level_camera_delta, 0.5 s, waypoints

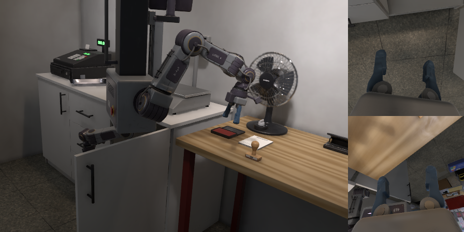R 253 358 1186, -21 97 -8, 34 0 -94, 72. L -415 810 1639, 23 96 14, 41 4 -91, 72. Base. Camera 866, 2 29 96, 100 -6 0

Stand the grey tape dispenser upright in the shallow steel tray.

R500500500500500500500 L633465586494560514500 B500500500
